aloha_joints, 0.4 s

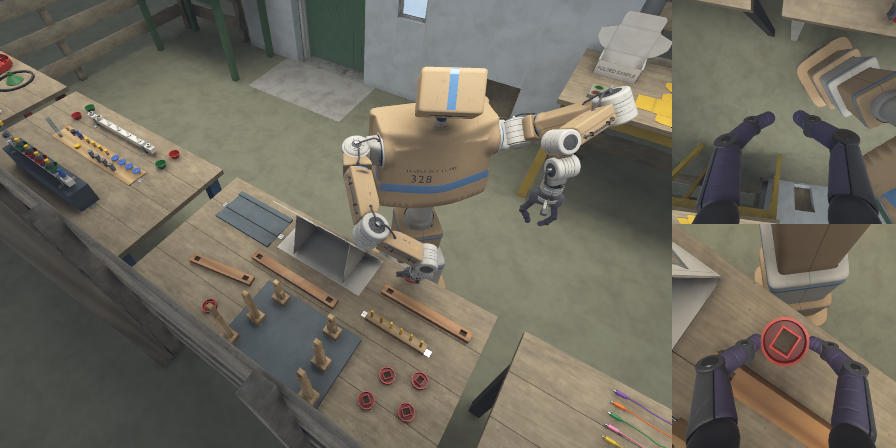R joints 81 6 -113 79 -68 20 83, 279 -104 905, -41 7 -91, 17 98 0, 50, tips 0 -32 146, 0 34 146. L joints 144 35 -117 126 -73 37 -127, 308 263 1203, 2 4 -100, -53 -85 -5, 20, tips 0 19 146, 0 -18 147. Torso joints 620. Base. Camera 984 -451 2200, -61 6 -79, 14 99 -4
[2.518, 0.618, -2.048, 2.196, -1.272, 0.642, -2.214, 0.16, 0.000, 0.019, 0.146, 0.000, -0.018, 0.147, 1.415, 0.109, -1.968, 1.379, -1.184, 0.348, 1.451, 0.39, 0.000, -0.032, 0.146, 0.000, 0.034, 0.146, 0.620, 0.000, 0.000, 0.000]

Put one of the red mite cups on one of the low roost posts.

[2.518, 0.618, -2.047, 2.196, -1.272, 0.642, -2.213, 0.17, 0.000, 0.019, 0.146, 0.000, -0.019, 0.147, 1.420, 0.124, -1.965, 1.373, -1.186, 0.357, 1.452, 0.28, 0.000, -0.021, 0.143, 0.000, 0.016, 0.142, 0.620, 0.000, 0.000, 0.000]
